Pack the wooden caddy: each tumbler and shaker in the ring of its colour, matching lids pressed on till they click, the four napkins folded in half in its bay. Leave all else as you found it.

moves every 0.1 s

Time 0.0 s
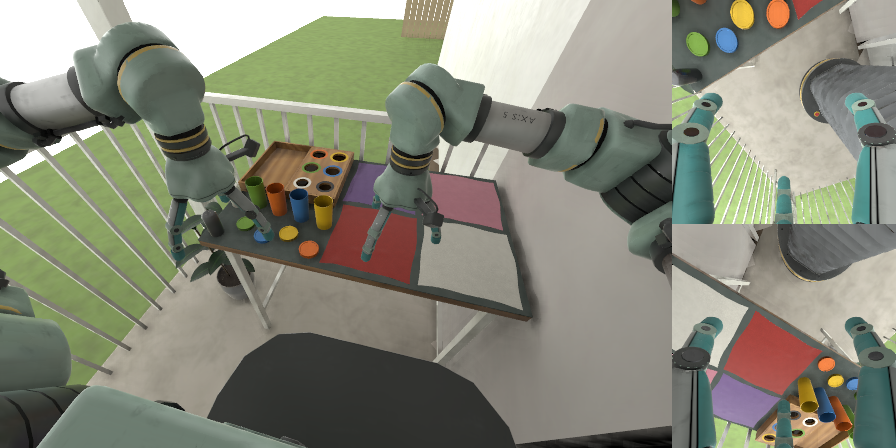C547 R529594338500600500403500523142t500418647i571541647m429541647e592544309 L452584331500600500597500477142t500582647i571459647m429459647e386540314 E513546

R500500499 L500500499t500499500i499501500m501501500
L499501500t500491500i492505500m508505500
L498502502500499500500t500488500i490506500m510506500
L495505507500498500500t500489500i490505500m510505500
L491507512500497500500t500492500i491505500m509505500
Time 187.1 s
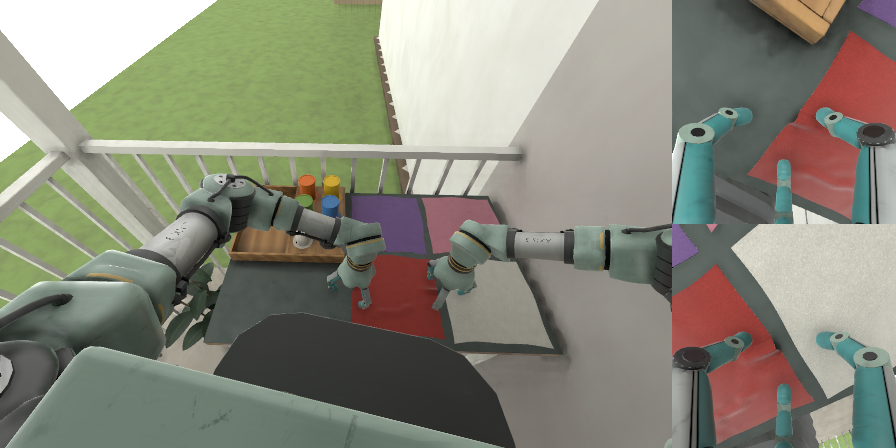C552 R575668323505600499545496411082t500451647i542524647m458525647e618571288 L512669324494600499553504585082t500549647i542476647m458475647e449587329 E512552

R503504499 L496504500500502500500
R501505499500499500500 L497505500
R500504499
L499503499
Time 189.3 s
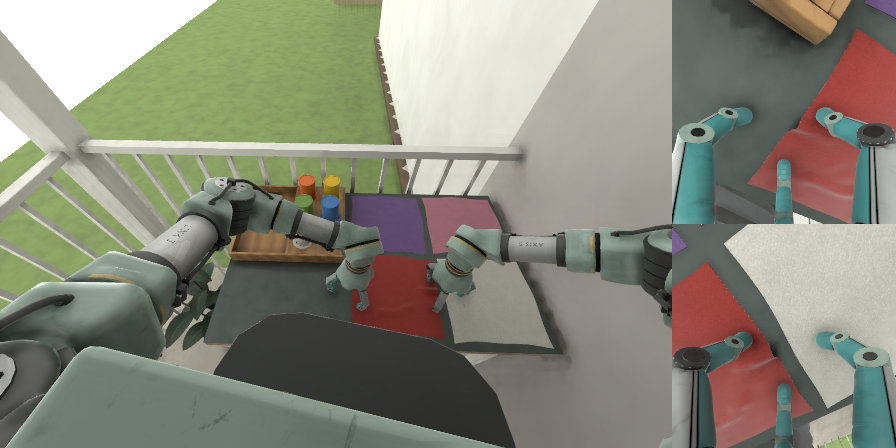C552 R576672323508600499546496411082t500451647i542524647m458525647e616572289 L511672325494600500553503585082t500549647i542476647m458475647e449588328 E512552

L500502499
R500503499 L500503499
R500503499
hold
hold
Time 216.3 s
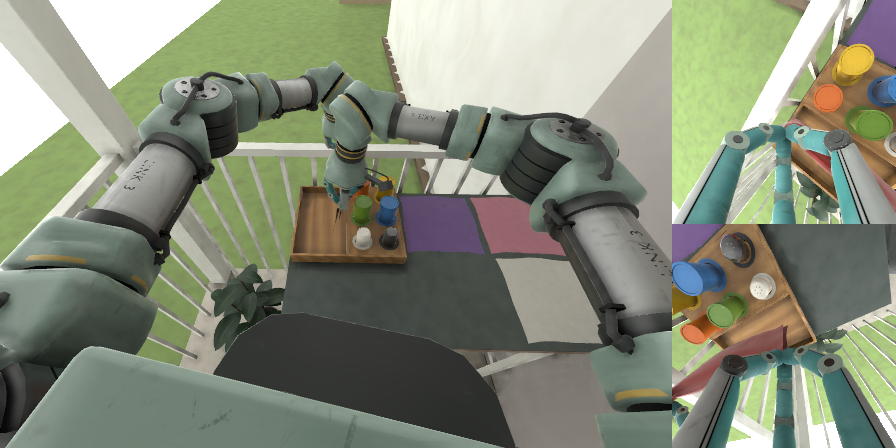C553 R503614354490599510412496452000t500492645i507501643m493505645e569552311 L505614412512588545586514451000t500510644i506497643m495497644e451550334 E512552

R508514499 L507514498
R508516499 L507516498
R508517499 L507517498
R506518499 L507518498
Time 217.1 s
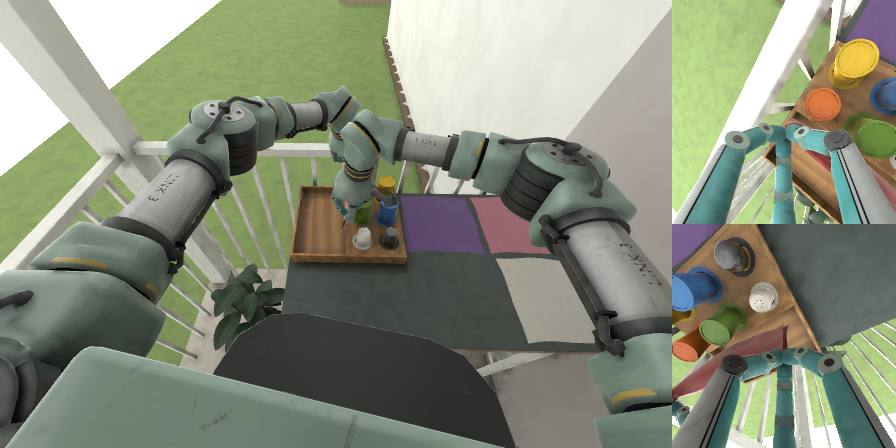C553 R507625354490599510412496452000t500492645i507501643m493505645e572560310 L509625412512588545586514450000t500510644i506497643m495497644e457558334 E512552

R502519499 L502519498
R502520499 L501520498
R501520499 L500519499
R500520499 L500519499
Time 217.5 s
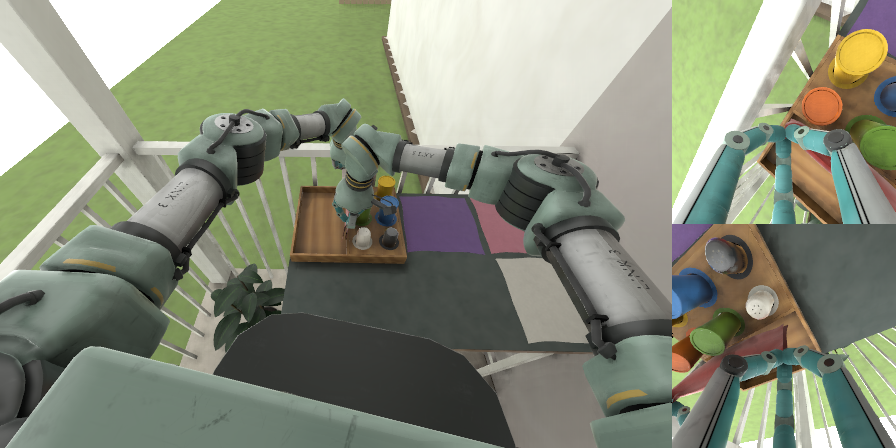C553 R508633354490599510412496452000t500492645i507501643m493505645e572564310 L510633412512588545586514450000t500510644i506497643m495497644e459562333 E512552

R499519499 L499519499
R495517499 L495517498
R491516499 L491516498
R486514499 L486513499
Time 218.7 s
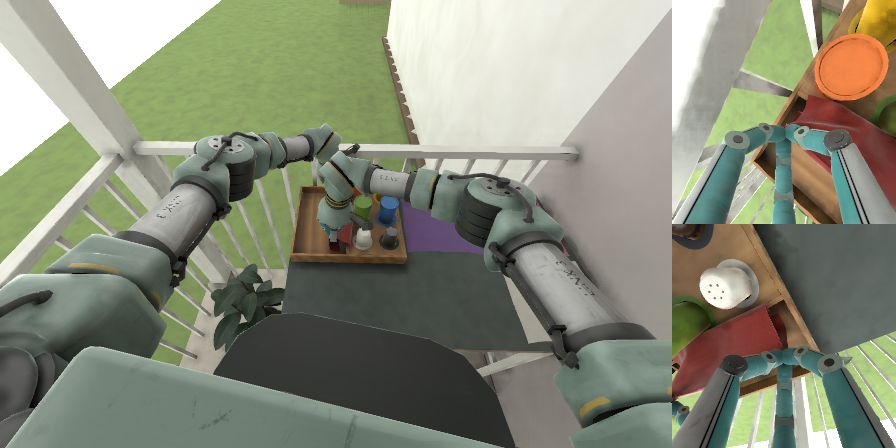C553 R497647354490599510412496452000t500492645i507501643m493505645e560574309 L499647412511588545586514451000t500510644i506497643m495497644e452571332 E512552

R496505499 L496504499
hold
hold
L500500498
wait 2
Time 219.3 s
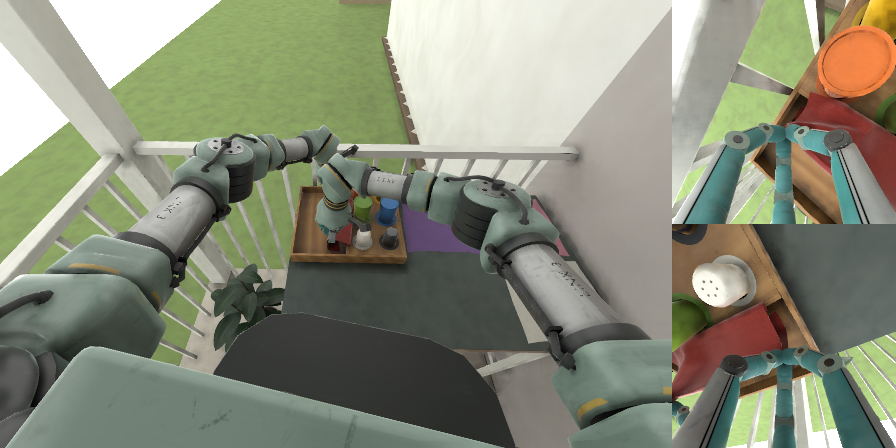C553 R496648354490599510412496452000t500492645i507501643m493505645e558575309 L498648412511588545586514451000t500510644i506497643m495497644e452572332 E512552

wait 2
R500500499 L499500498
R499501499 L498501498
R496503499 L496502499
R494505499 L494504499
R492507499 L492506499
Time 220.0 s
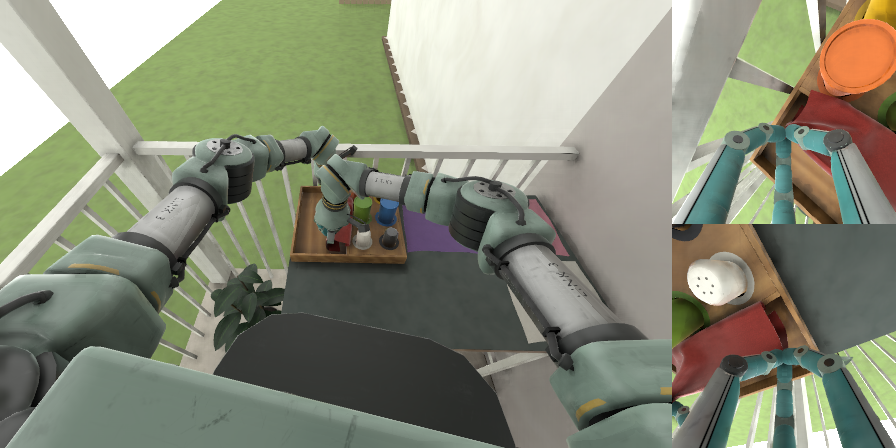C553 R495649354490599510412496452000t500492645i507501643m493505645e557576309 L497649412511588545586514451000t500510644i506497643m495497644e451573332 E512552

R491508499 L490508498
R489509499 L489509498
R488510499 L488510499
R488510499 L488510499
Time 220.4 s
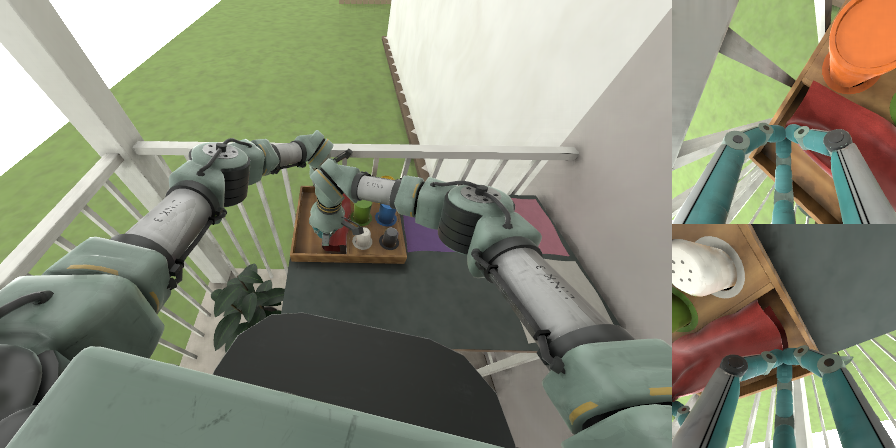C553 R491652355490599510412496452000t500492645i507501643m493505645e553578309 L493652412511588545586514451000t500510644i506497643m495497644e449575332 E512552

R488510500 L487510499
R488510500 L487509499
R488510499 L487509499
R487509499 L487508499
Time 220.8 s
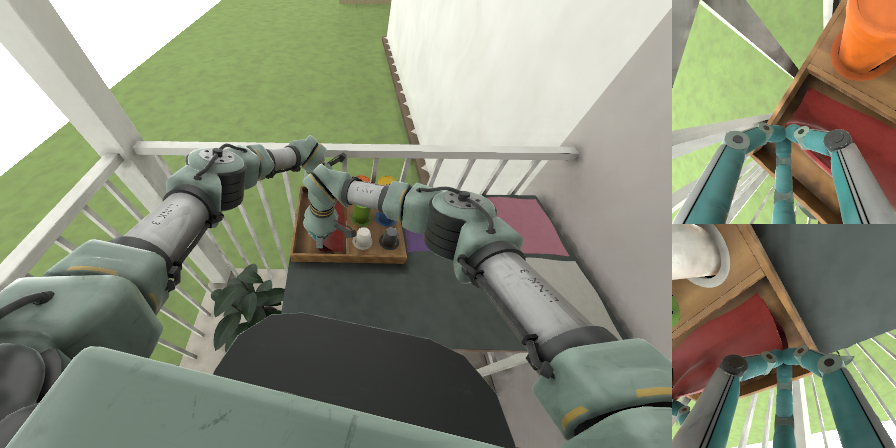C553 R487656355490599510412496452000t500492645i507501643m493505645e547580308 L489656413511588545586514451000t500510644i506497643m495497644e447577331 E512552

R487509499 L487509499
R487509499 L487508499
R487509499 L487509498
R486508499 L486508498
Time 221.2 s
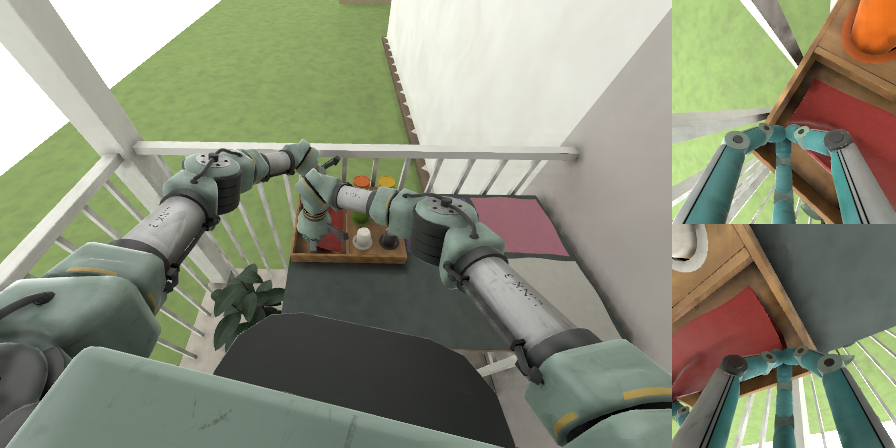C553 R482659355490599510412496452000t500492645i507501643m493505645e541582306 L484659413511588545586514451000t500510644i506497643m495497644e444579330 E512552

R486507499 L486507499
R487506499 L486506499
R487506499 L487505499
R489505499 L489505498
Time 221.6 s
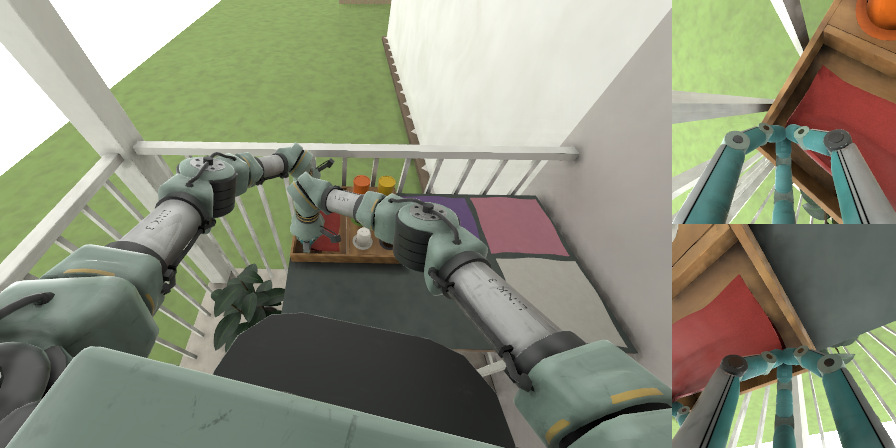C553 R478661355490599510412496452000t500492645i507501643m493505645e534583305 L479661413511588545586514451000t500510644i506497643m495497644e442580330 E512552

R490504499 L491503498
R494502499 L493502498
R496501499 L496501499
hold
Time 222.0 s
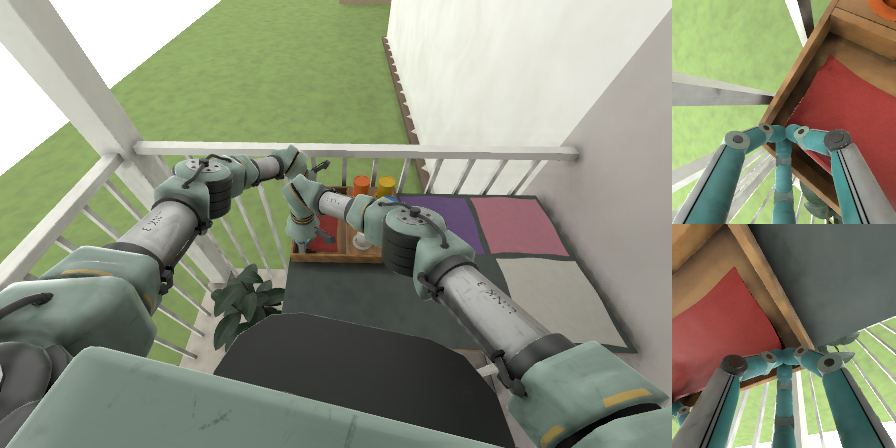C553 R475663355490599510412496452000t500492645i507501643m493505645e530584303 L476662413511588545586514451000t500510644i506497643m495497644e440581329 E512552

hold
hold
hold
Ri488497494 L500498498t500492496i490505494m510506493
R501498498t500503498i494500497m507495495 Lt500496498i495502497m504503496
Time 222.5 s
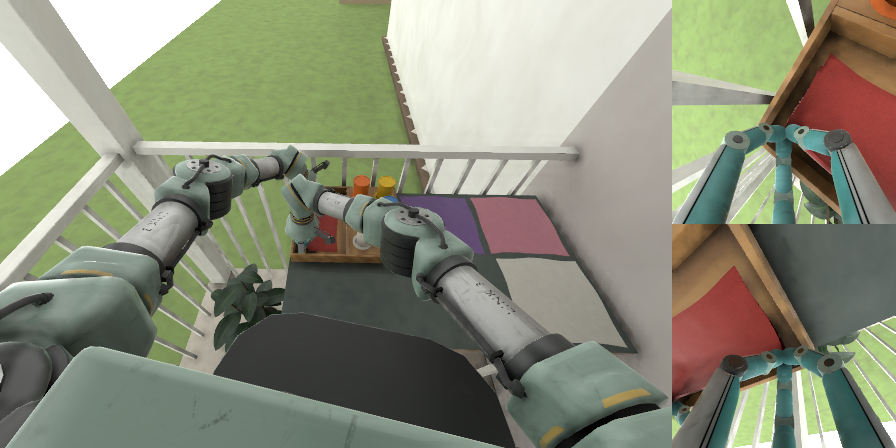C553 R474663355490599510412496452000t500492645i507501643m493505645e529584303 L476663413511588545586514451000t500510644i506497643m495497644e440581329 E512552

Rt500492501i505506502m495502500 L500498498t500506501i506495502m493496501
Rt500492502i507507503m494503501 L501498498t500507502i509494503m490495502
R502498499t500484502i514511503m487507501 L501497498t500513502i515491503m484492503
R502497499t500494501i507505502m493504502 L501496498t500506501i508495502m492496502
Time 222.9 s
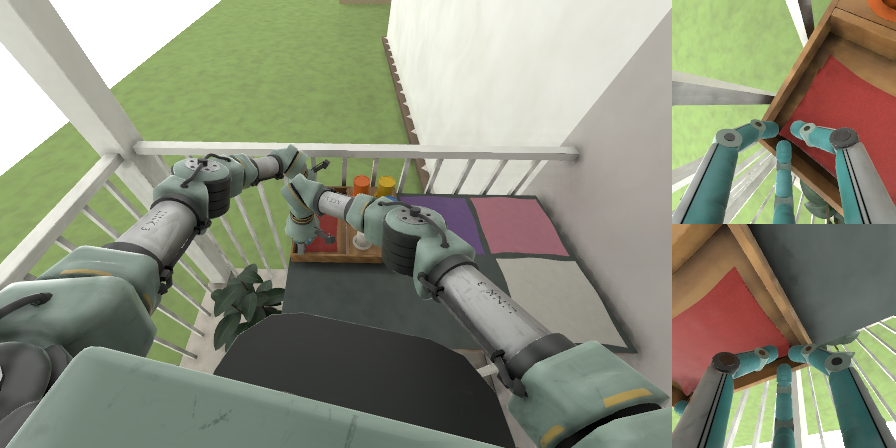C553 R475662355490599510412496452021t500481646i515509646m485509646e530584303 L476662413511588545586514451022t500520646i516491646m484491646e440580329 E512552

R503495498t500492500i508505501m492505501 L500495497t500507501i508496501m492496501
R503494497t500497500 L500494497
R505491497t500495500i505503500m495503500 L500492496t500505500i504498500m496497500
R506488496 L501488495i503498500m497498500
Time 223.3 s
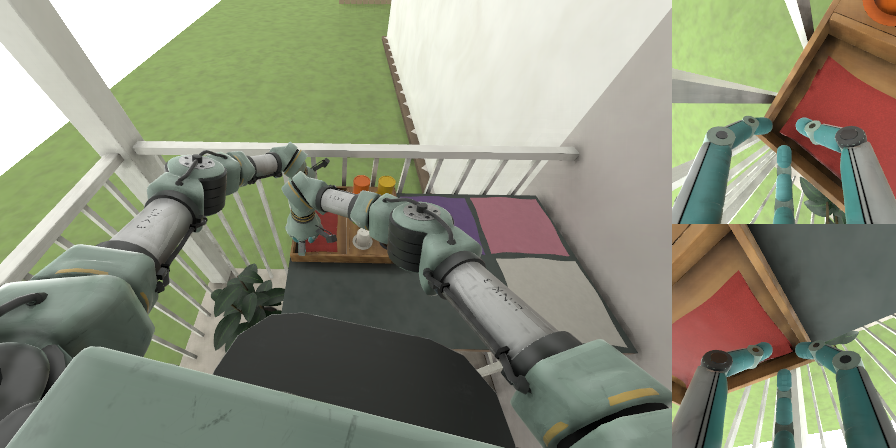C553 R476660355490599510412496452033t500475646i521512647m479513647e533583304 L476660412511588545586514451034t500525647i522488646m479488646e438579330 E512552

R508484496t500496500i504502500m496502500 L500483495t500504500i503498500m497498500
R510480495 L501479494t500502500
R510479495i502501500 L500478494
R510479495 L501479494
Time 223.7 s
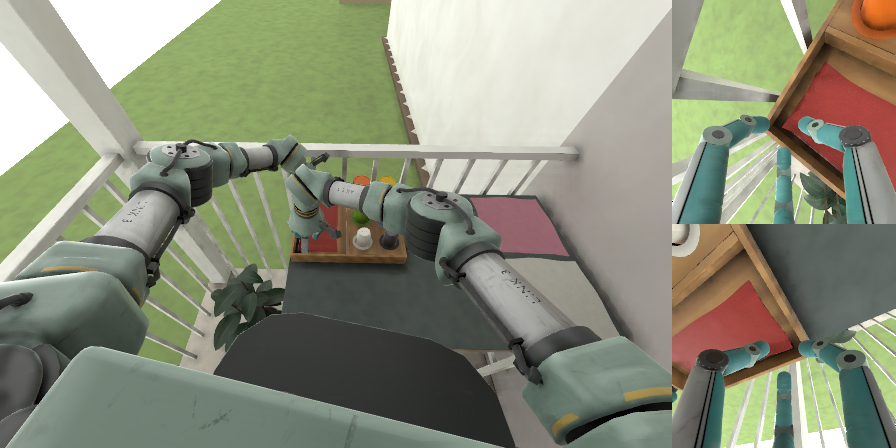C553 R479653353490599510412496452040t500472646i524514647m476514647e539579307 L476653411511588545586514451039t500528647i524486647m476486646e433574331 E512552

R509482495 L500482495
R507486496 L501485495
R505491497
hold
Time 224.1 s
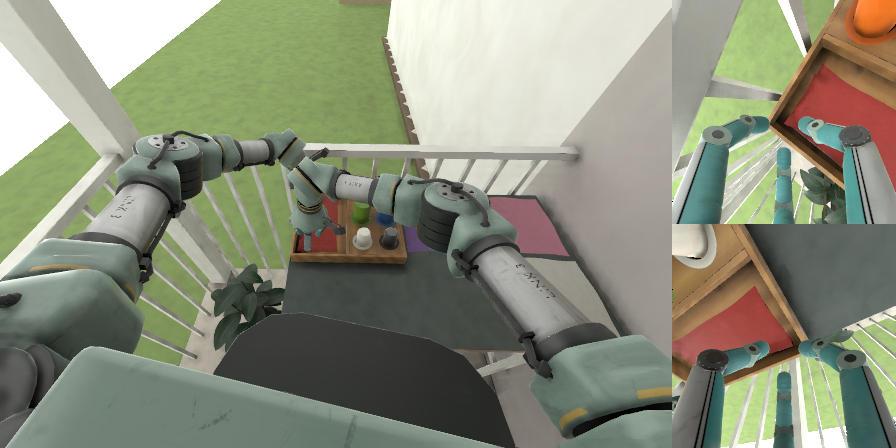C553 R481649353490599510412496452040t500472646i524514647m476514647e544576309 L476649410511588545586514451039t500528647i524486647m476486646e430570331 E512552

hold
L501499499
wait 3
R502499498t500491500i507504500m493504500 L499497496t500509500i507495500m493496500
R505497497t500483500i515509500m485508500 L498494492t500517500i515491500m485492500
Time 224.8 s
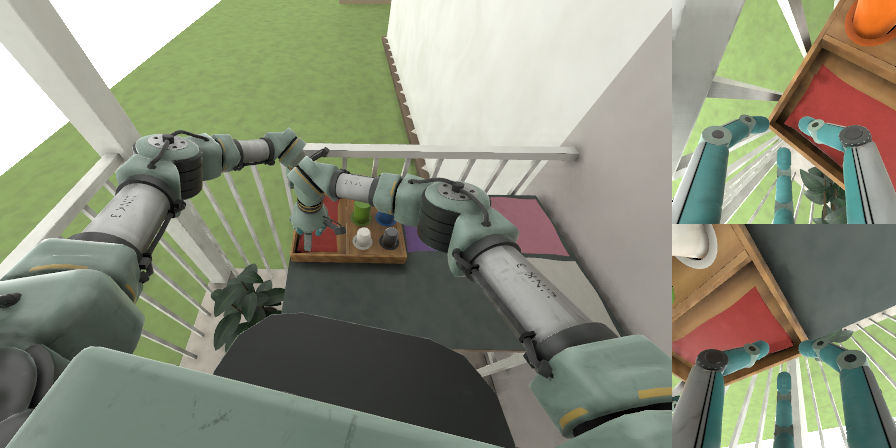C553 R481648352490599510412496452043t500471646i525515647m475515647e544576309 L476648410511588545586514451042t500529647i525486647m475486646e430570331 E512552

R510493497t500476500i521512500m479512500 L495488485t500520500i517490500m483490500
R515490495t500474500i524514500m476514500 L494484478
R521486494t500474500i524514500m475514500 L491481469500499500500
R526483492t500474500i524514500m476514500 L490480463499498499500m497498500
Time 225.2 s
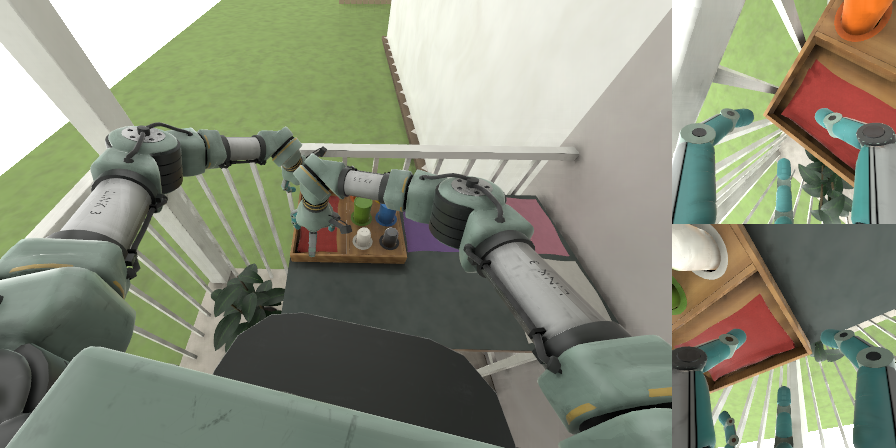C553 R485645351490599510412496452103t500440647i551529647m449530648e550574310 L474644403511588545586514451079t500548647i541476647m459476646e422565330 E512552

R532480493m484509499 L492484465497493498500
R536478493i509505499 L494489470494487497500
R538480495 L496494472492483496500
R538483497500498499500t500499500 L496496472491481495500
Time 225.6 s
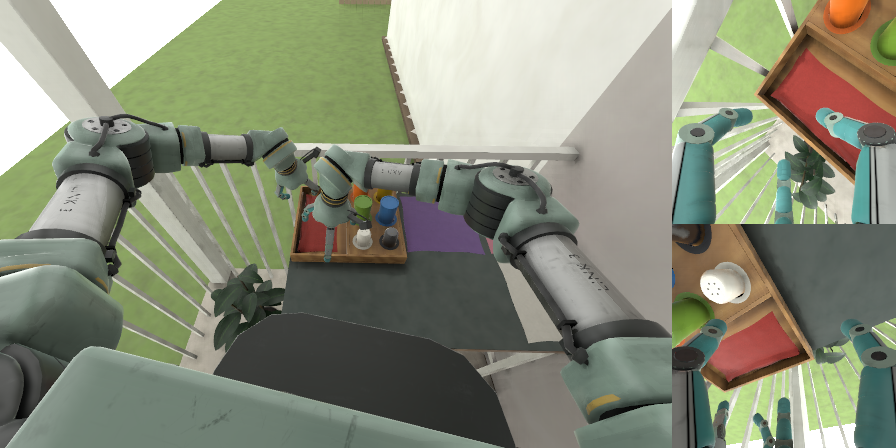C553 R497638350490599510412496452139t500422647i567539647m433538647e564569310 L471639393509590542592509462081t500549647i542476647m458476647e414560328 E512552

R532488499501493498500 L495497469491481495500
R525492500503489496500 L495497467492482495500
R520495501504486495500 L495497467492482495500
R519496502504485495500 L496498467492482495500
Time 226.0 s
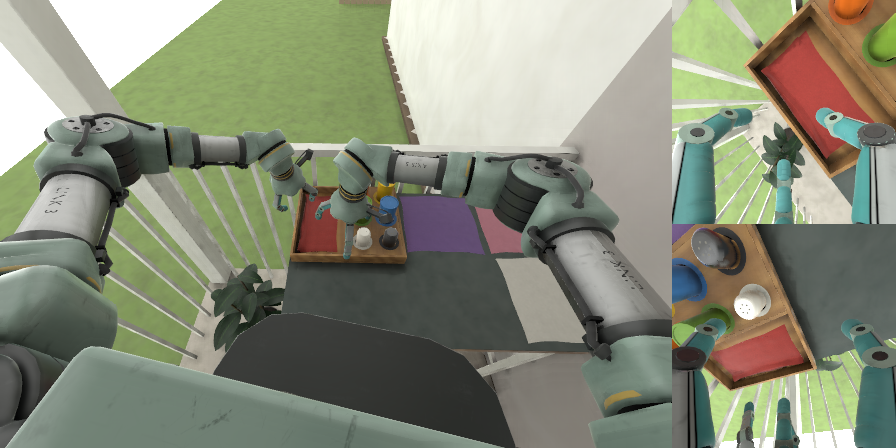C553 R506635350492599512418501443140t500422647i567539647m433539647e572565310 L469638382506594535599500483081t500549647i542476647m458476647e410559326 E512552

R520497503504484495500 L498499467491481495500
R521498504504484495500 L499500466491481496500
R522498505504485494500 L502501466491481496500
R523498506504485494500 L504501467492481496500
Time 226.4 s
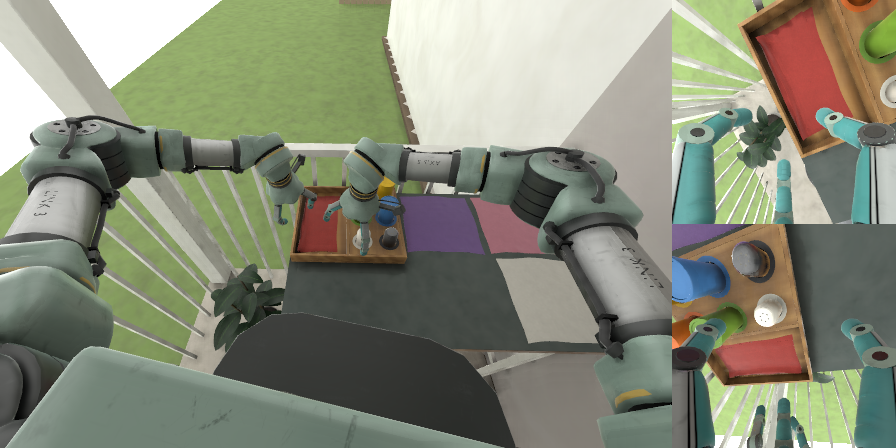C553 R513634351495599515429508430140t500422647i567539647m433539647e576561309 L469638372505596527600494503081t500549647i542476647m458476647e407560324 E512552

R523498505504485495500 L506502467492481496500
R523499505504484495500 L508504467493481497500
R523499505505485495500 L512505466494481499500
R523499505505485495500 L515506466495480500500
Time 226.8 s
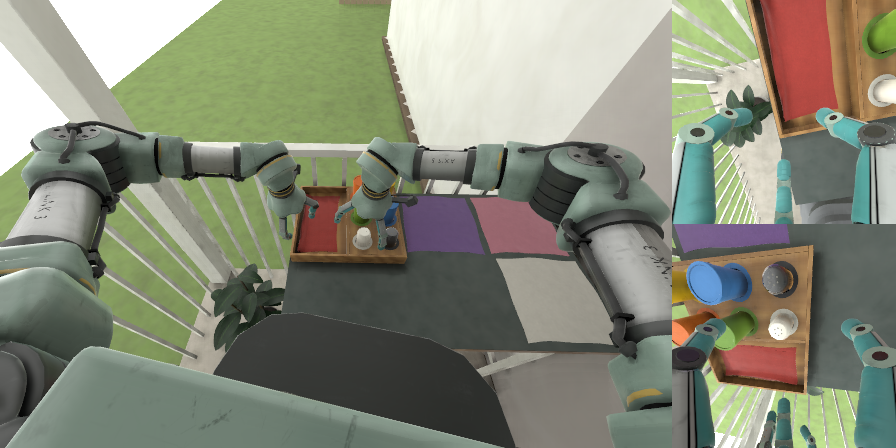C553 R521634354499598520445516418140t500422647i567539647m433539647e581558308 L471640359503598519595491529081t500549647i542476647m458476647e406561324 E512552

R524499505504485495500 L518507467495480500500
R524498506504484495500 L520508467495480500500
R523498506504485494500 L522509467495480501500
R523499505505485494500 L523510467495480501500
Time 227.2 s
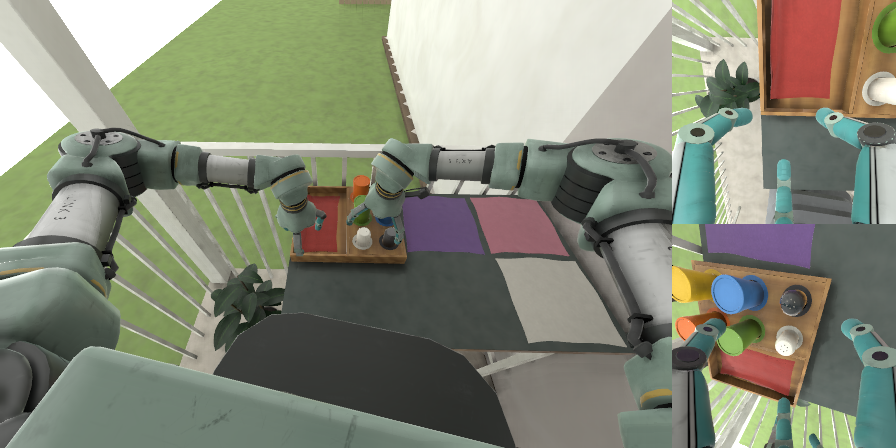C553 R530633356501597525463524410140t500422647i567539647m433539647e587556306 L477642347499599513585494552081t500549647i542476647m458476647e412565326 E512552

R523499505505485495500 L525511467495480501500
R523499505504485495500 L525510467495480500500
R521498505504486495500 L524510467495480500500
R519499505504487495500 L523510469495481500500
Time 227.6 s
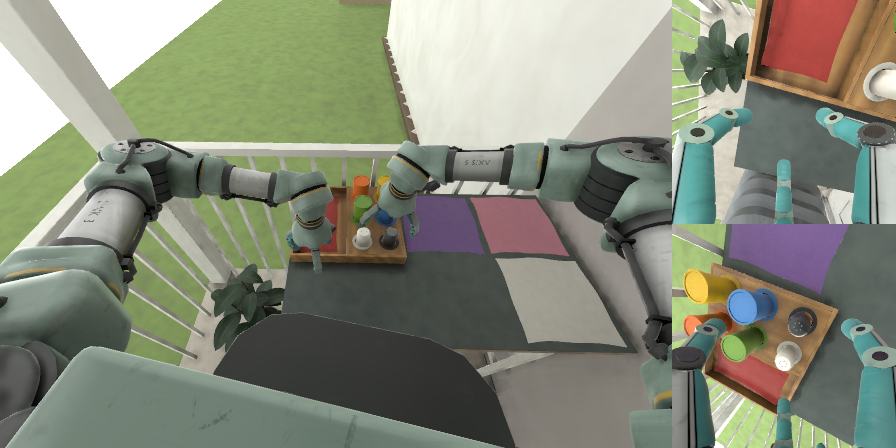C553 R537633359502595530481530407140t500422647i567539647m433539647e592554304 L486646336496600506570498571081t500549647i542476647m458476647e420571328 E512552

R516499503503489496500 L520509472496483501500
R513499503502491497500 L517507477497486501500
R509499501502494498500 L512505484498490500500
R506500501501496499500 L507503489498494500500
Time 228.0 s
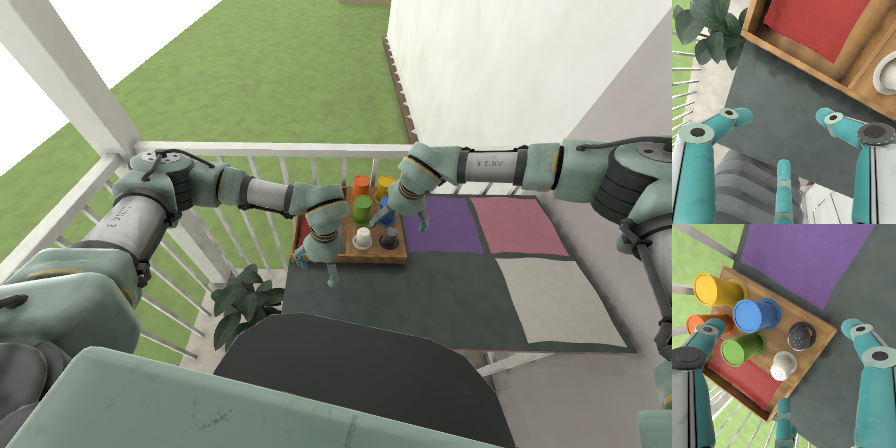C553 R542632360502594533492533406140t500422647i567539647m433539647e595553303 L491648328494600502557502582081t500549647i542476647m458476647e426576329 E512552

L504502494
hold
hold
hold
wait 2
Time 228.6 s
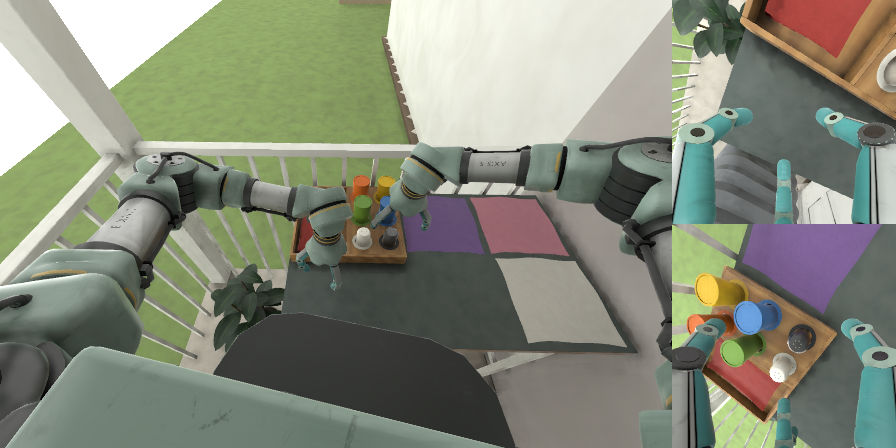C553 R543632360502594534495534406140t500422647i567539647m433539647e596553302 L493649326494600500554503584081t500549647i542476647m458476647e427577329 E512552

L499500500
R499500499
hold
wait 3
B501493500
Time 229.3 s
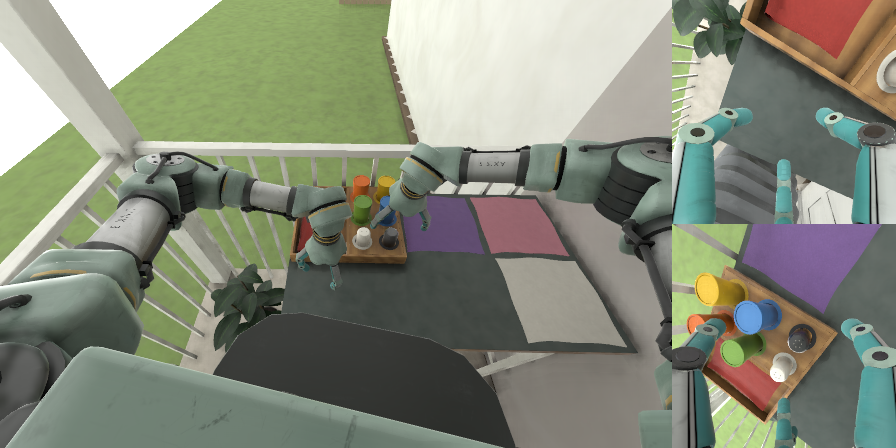C553 R543632360502594534495534406140t500422647i567539647m433539647e596553302 L493649327495600500554503584081t500549647i542476647m458476647e427577329 E512552

B504480501
B507466501
B509455501
B511447501
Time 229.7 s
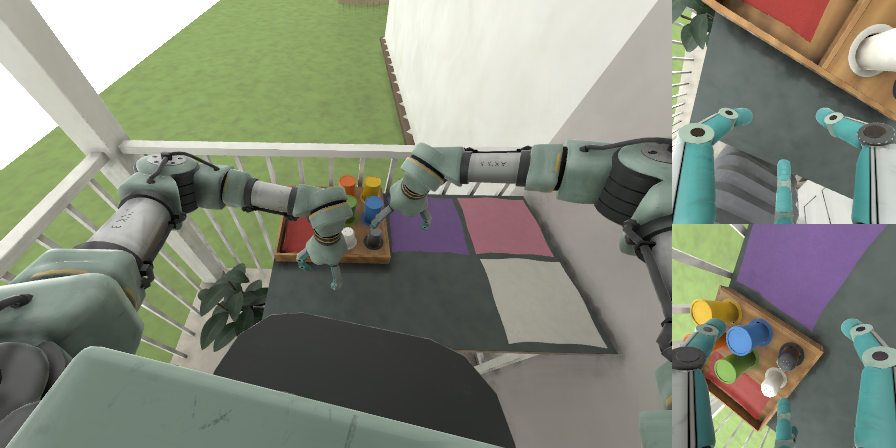C551 R546629366501594534497534406140t500422647i567539647m433539647e600549309 L496646332495600500553503585081t500549647i542476647m458476647e431574332 E512552

L501500499 B511443501
B511444501
B511447501
B509454501
